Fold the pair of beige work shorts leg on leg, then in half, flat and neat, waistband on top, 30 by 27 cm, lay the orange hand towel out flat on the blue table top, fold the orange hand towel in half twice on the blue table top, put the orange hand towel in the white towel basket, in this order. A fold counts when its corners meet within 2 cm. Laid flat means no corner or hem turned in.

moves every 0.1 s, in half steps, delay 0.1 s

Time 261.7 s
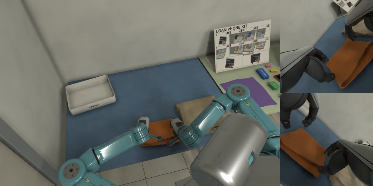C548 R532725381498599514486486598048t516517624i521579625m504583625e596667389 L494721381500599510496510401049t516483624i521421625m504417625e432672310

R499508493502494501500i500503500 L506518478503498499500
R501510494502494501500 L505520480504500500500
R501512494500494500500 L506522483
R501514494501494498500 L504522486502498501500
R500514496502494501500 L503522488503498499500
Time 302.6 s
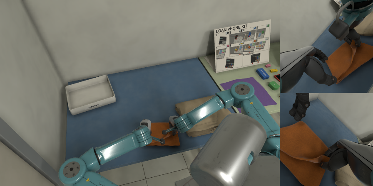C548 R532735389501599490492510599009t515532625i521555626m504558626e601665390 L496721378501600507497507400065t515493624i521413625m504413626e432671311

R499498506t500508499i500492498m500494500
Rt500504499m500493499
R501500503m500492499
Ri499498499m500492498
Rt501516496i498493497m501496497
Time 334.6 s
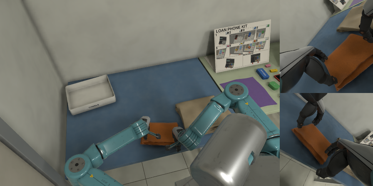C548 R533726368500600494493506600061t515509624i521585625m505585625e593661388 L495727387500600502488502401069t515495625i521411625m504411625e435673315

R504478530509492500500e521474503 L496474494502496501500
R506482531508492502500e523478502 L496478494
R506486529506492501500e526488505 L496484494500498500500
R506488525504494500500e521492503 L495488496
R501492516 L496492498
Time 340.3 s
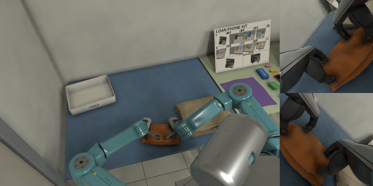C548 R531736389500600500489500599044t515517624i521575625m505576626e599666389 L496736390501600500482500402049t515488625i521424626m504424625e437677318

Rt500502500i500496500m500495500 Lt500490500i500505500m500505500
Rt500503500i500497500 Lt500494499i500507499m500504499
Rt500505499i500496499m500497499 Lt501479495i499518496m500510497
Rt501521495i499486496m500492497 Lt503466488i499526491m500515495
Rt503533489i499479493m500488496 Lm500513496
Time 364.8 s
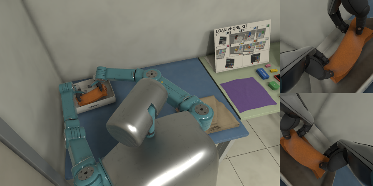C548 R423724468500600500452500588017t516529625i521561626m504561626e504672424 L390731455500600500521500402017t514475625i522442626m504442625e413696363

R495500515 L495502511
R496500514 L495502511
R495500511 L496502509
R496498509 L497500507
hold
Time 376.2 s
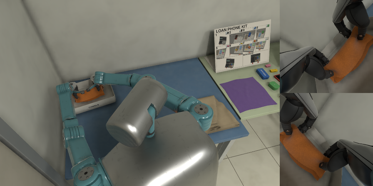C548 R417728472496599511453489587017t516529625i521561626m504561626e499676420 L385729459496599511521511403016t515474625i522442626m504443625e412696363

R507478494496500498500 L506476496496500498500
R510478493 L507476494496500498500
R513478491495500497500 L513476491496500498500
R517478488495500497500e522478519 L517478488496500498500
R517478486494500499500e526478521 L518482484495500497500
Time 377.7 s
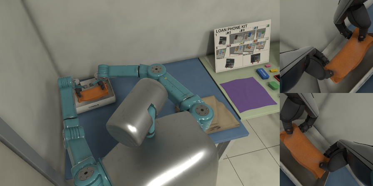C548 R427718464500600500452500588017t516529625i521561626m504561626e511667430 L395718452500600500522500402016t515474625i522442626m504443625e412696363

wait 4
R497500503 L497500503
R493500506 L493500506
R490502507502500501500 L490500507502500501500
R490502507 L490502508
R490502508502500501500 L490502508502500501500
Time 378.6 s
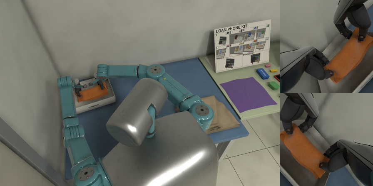C548 R426718465500600501452499588017t516529625i521561626m504561626e510668429 L393718453500600501522500402016t515474625i522442626m504443625e412695363

R491502511502500501500 L491504509502500501500
R489504510 L489504510504500502500
R488506508504500502500 L489504510
R490508508 L490506508504500502500
R490508507504500502500 L490508508
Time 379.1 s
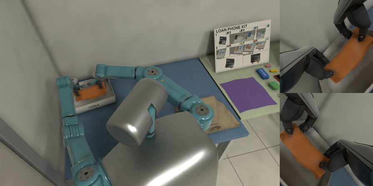C548 R423719468499600503452497588017t516529625i521561626m504561626e506669426 L390719456499600503522503402016t515474625i522442626m504443625e412693364

R490508507 L489510506504500502500
R490510507504500502500 L491508505
R491510505 L491510505504500502500
R492510503504500502500 L494510504
R495512502 L495512502502500501500
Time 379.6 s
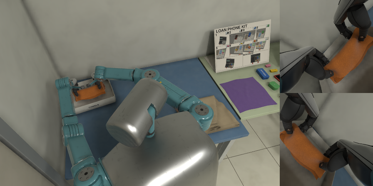C548 R420722470498600505453495588017t516529625i521561626m504561626e503671423 L388722458498600506522506403016t515474625i522442626m504443625e412693364

R496514500502500501500 L494514499502500501500
R496514500 L494516499
R497514497 L496516498
R502514492 L502512492
R506512487 L505510485
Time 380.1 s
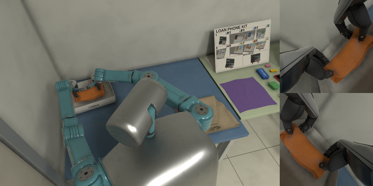C548 R419725469498600506452493588017t516529625i521561626m504561626e502673423 L387725457498600507521507403016t515474625i522442626m504443625e411695363

R506508483 L506508483
R505506485 L507508485
R503506493 L504506491
R501506498502500501500 L501506498502500501500
R497506507504500502500 L497504507504500502500
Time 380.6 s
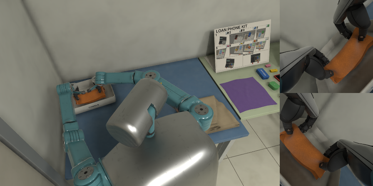C548 R420728466498600507453493588017t516529625i521561626m504561626e505674425 L388727454497600507522507403016t515474625i522442626m504443625e411701360

R494504513504500502500 L496506514504500502500
R495504515504500502500 L495504515504500502500
R496504514504500502500 L496504514504500502500
R497506512504500502500 L495504511504500502500
R496504509504500502500 L495504511504500502500
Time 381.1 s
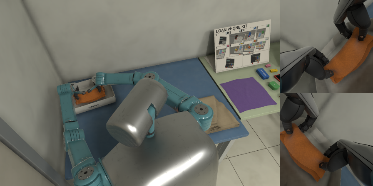C548 R419729470496599510453489588017t516529625i521561626m504561626e503675423 L387729457496599510521511403016t515474625i522442626m504443625e412699361

R496504509504500502500 L496504509
R496504509 L498504510504500500500
R497504507504500500500 L497504507
R497502505 L497504505502500501500
R498502504502500501500
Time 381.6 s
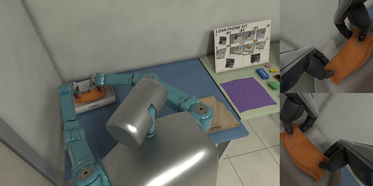C548 R418730472496599513453486587017t516529625i521561626m504561626e502676422 L386730460496599513521514403016t515473625i522442626m504443625e412698362

hold
L499500502
hold
hold
hold
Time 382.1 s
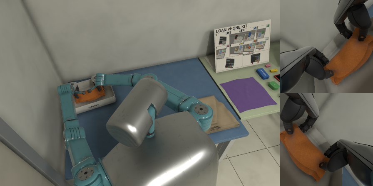C548 R418730472495599513453486587017t516529625i521561626m504561626e502676422 L386730460495599513521514403016t515473625i522442626m504443625e412697363

R503500499t499502499i500500499m500500499 L502502496t501498499i499500500m500499500
R503500497t499496500i500507500m500506500 L503502495t500503500i500492501m500492501
R504500495t499490500i500514500m500513500 L501500494t500508500i500484500m500484500
R503500495t499489500i500514500m500514500 L501500494t501509500i500483500m500485500
R503500495t500490499i500510499 L501502494t501508499i500488499m500488499
R503500495t500495499 L501502494t500504500
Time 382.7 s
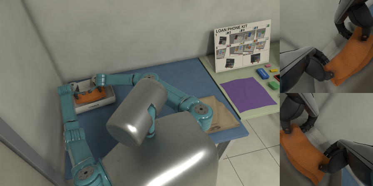C548 R419730471495599513453486587037t515521625i521573626m504573626e503676423 L386730459495599513521514403036t515480625i521428626m504429626e412699361

R503500495 L501500494
R503500495 L501500494
R503500495 L501498494
R503500495 L501500494
R503500493 L503500495
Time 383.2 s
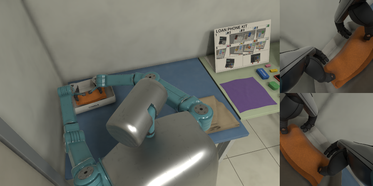C548 R420730470495599513453486587046t515516624i521578625m504577626e505676425 L386730457495599513521514403046t515484625i521423625m504423625e411702360

R503500495 L503500495
R502500496 L502500496
hold
hold
hold
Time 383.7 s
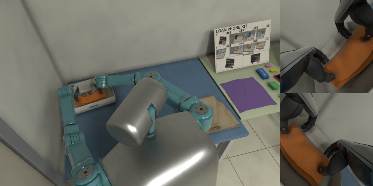C548 R420730469495599513453486587046t515516624i521578625m504577626e506676425 L387730456495599513521514403046t515484625i521423625m504423625e411703359

R499492502 L499492502
R497486503 L501486503
R497482503 L502482505
R497484503 L502482505
R497490501
hold
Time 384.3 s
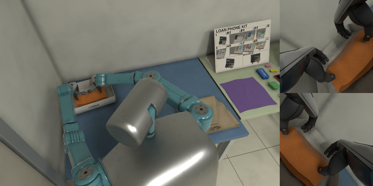C548 R419727469495599513453486587046t515516624i521578625m504577626e505674425 L387726457495599513521514403046t515484625i521422625m504423625e411701360

L500500500
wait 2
R499494502t500505500i500496500m500494499 L499494502502500501500t500492499i500505500m500504500
R498490504502500501500 L498490504
R497486505504500502500t500505500i500496500m500495500 L497486505504500502500t500494500i500505500m500504500
R497488505505500503500t500504500i500496500m500496500 L497488505504500502500t500497500i500505500m500504500
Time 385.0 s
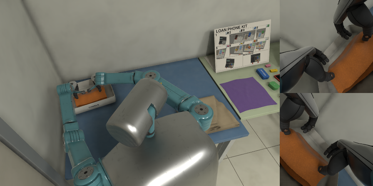C548 R419725470495599514453485587038t515520624i521574625m504572625e505674425 L387725458495599514521515403036t515478624i521427625m504426625e411700360

R498490508505500503500i500496500m500496500 L497490507505500503500t500497500i500504500m500504500
R498492510505500503500t500503500i500496500m500495500 L496492509505500503500t500496500i500505500m500504500
R496494514506500501500t500503500i500496500m500496500 L497496512505500503500i500505500m500504500
R493500515506500501500t500503500i500496500m500495500 L495500515506500501500t500497500i500505500m500504500
R492504518505500503500t500503500i500496500m500495500 L493504519506500501500t500496500i500505500m500504500
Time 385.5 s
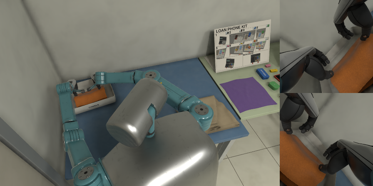C548 R418723472493598519453480586027t515524624i521568625m504566625e504673424 L386723460493598519521520404025t515473624i521434625m504432625e411699361

R492506518505500503500t500504500i500496500m500495500 L493504521507500503500t500496500i500505500m500504500
R492506516505500503500t500504500i500496500m500495500 L494506517507500503500t500496500i500505500m500504500
R493508510505500503500t500504500i500496500m500495500 L497508512505500503500t500496500i500505500m500504500
R497512505t500504500i500496500m500495500 L497512505t500496500i500505500m500504500
R500516504502500501500t500504500i500496500m500495500 L499516502502500501500t500496500i500505500m500504500
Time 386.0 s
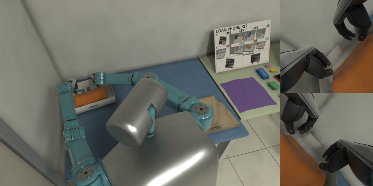C548 R416724476491597523454475585015t515530624i521562625m504558625e502675422 L384724465491597524520525405012t515467624i521442625m504438625e412698362

R501520503t500504500i500496500m500495500 L500520500t500496500i500505500m500504500
R500524500t500504500i500495500m500495500 L499522502t500496500i500506500m500505500
R498524499t500504500i500495500 L499522502t500496500m500505500
R499520502t500504500i500495500 L500522500t500496500m500505500
R499516502t500504500i500495500m500496500 L500518500t499496500m500505500
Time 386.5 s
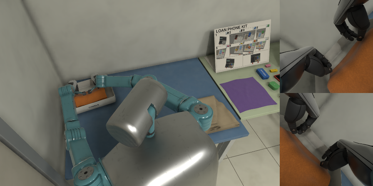C548 R416730477491597524454475585002t516536624i521555625m504551625e501679421 L384729465491597524520526406000t516462624i522449626m504446625e413699362

R500516500t500504500i500495500m500496500 L500518500t500499499i499503499m499500500
R500516500t499504500i500494499 L500516500t500493498i499508497m500502499
R500514500t499504500 L500514500t501487495i499512495m500503498
R500512500t500505500i500496499 L499510502t502483494i499513495m500505498
R499510502t500506500 L499510502i498512495
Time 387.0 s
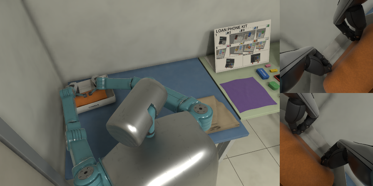C548 R416733477491597524454475585000t515539625i521550626m504547626e500680420 L384733465491597524520526406000t514459624i522451625m504449624e414700362

Rt500507499
Rt500506499i499497499m500498500 L500502500
Rt501509496i499493497m501497498
R500502500t502515494i498489496m501495497
Rt502518492i498486494m501494496
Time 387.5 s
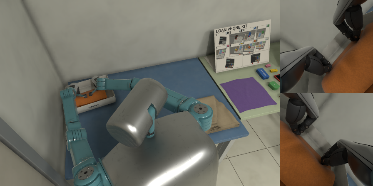C548 R416735477491597524454475585000t515542625i522549625m504547625e499681419 L384734465491597524520526406000t513457623i522452625m504450624e414700362

Rt502518493
hold
R499500502502500501500i497488495 L499500502
R498500504504500502500 L498500504504500502500
R498502508505500503500 L498500508505500503500
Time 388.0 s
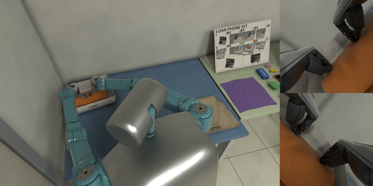C548 R416735477490596525454473585000t515543624i524547625m505546625e499681419 L384734466491596525520527406000t513457623i522453625m504450624e414700362

R498502510508500502500 L498502510507500503500
R497500512508500502500 L497500512507500503500
R496500514509500504500 L497502512508500502500
R496500514509500504500 L496500514510500502500
R496502514509500504500 L496502514511500505500
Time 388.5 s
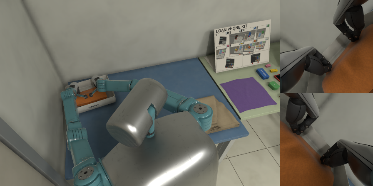C548 R415735480488594531454467583000t515543624i524547625m505546625e499682418 L383734468489594531520533408000t513457623i522453625m504450624e414700363

R496500514509500504500 L496502514509500504500
R497502512509500504500 L496502514507500503500
R498502510508500502500 L497500512507500503500
R498502510506500501500 L498502508507500503500
R497500507504500502500 L497500505
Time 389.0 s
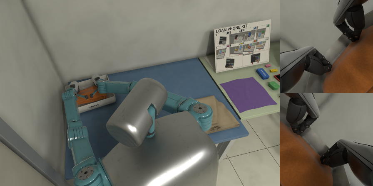C548 R414735484486591538455460580000t515543624i524547625m505546625e497684416 L382734472485591538518540410000t513457623i522453625m504450624e415699364

hold
R500500500502500501500 L499500502
R500500500
hold
hold
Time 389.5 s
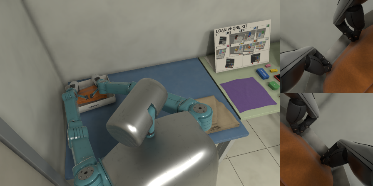C548 R414735484485591540456458579000t515543624i524547625m505546625e496685414 L382735472485591539518542411000t513457623i522453625m504450624e416698364

R500494500 L500492500
R500486500498500499500 L500484500
R501480498 L501480498498500499500
R502480496496500498500 L502482496496500498500
R503484493493500497500 L502486492495500497500
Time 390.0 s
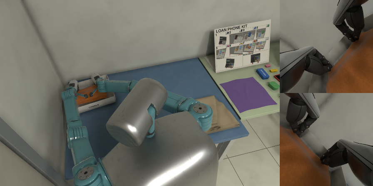C548 R414732484486591539455459579000t515543624i524547625m505546625e497683416 L382731472485591539518541411000t513457623i522453625m504450624e415698364

R503490488488500497500 L503490488491500496500
R507494479486500496500 L507494479487500494500t503489496i498506497m501502499
R511494472487500494500t501500500i497503501m500504500 L513494473485500493500
R514494469487500494500 L512496468485500495500
R512496470485500495500t500500499i498502500m499503500 L511496472486500496500t503494498i500502499m500501500
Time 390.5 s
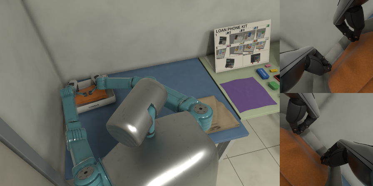C548 R416729478490595529454470584000t515541625i522551626m505549625e502679422 L384729466489595528520530407000t513458624i521452625m504450624e413701361

R508502477486500496500t500503499i499499499 L508502477489500495500t502499499i501499500m500499500
R505506485491500496500t500504499i500498499m500499500 L507508485491500496500
R504514491495500497500 L502514490493500497500t502495498i500504498
R503518493495500497500t502509497i500494498m501494499 L503520493495500497500t503488496i499508497m500502499
R503520495t503515495i499490496m500493498 L503524495496500498500t503484494i499510495m500504498
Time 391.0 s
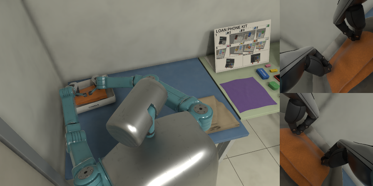C548 R418732474492598521453478586000t514541625i522548625m504549625e503680423 L386732462492598521521522405000t512459623i521454624m504449624e413702360

R501516498498500499500t503519493i498488495m500492497 L502520496
R500510500 L501512498t504486495i497509496
Li496505498
hold
R500502500 Li497506497
